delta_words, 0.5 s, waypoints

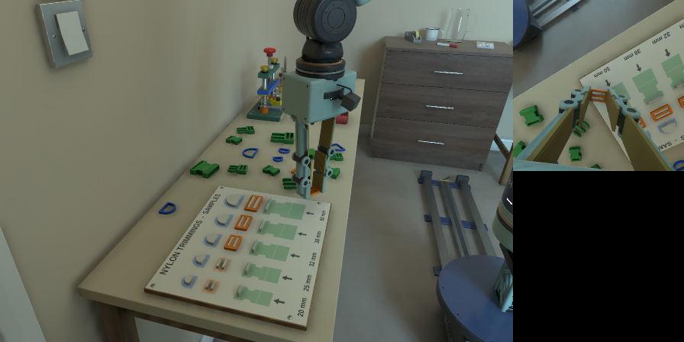R 122 414 700, 2 100 1, -81 2 -59, 33. Camera 484, 0 48 88, 100 -1 0

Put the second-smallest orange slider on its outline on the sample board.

R left 131 down 2 near 138 tipnear 1 ccw 31 tipleft 1 close 6
